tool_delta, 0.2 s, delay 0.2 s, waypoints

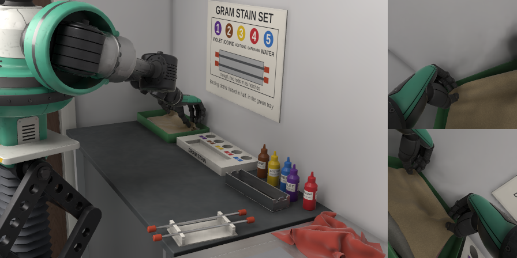R -3 524 1715, 25 95 21, 58 -32 75, 12, tips 15 33 124, 21 60 125, 4 61 125, -12 61 122, -28 62 109. L -81 523 1878, 29 95 14, -71 31 -63, 11, tips 15 -34 124, 21 -60 125, 4 -60 125, -13 -60 122, -28 -61 109. Base. Camera 1422, 0 31 95, 100 -1 0

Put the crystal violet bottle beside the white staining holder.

R500503493500500500506t501497500i500503500m500502499r500502500l500502500 L500499494499500500505t500504500i500498500m500497500r500497500l500497500 B500500500
